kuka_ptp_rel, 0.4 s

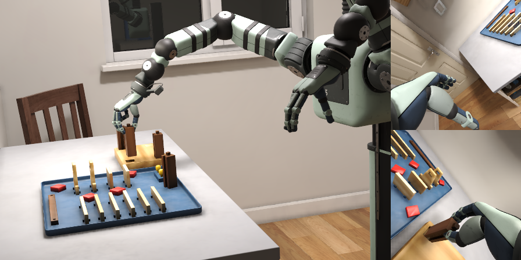R joints 134 57 31 86 40 -3 -53, 574 -443 130, 0 0 -100, 99 -16 0, 16, tips 13 23 104, 20 52 105, 7 52 105, -8 35 47. L joints 156 -13 -59 121 -56 -13 -14, 437 351 266, 0 0 -100, -100 0 0, 81, tips 13 10 103, 18 -89 104, 3 -89 105, -11 -90 102. Torso joints 682. Base. Camera 1152 1436 554, -38 -90 -22, -91 41 -7

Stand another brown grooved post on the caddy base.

R: PTP_REL {A1 -0.98, A2 0.47, A3 -0.17, A4 0.34, A5 -1.19, A6 1.15, A7 0.47}
R: GRIP(1.5)
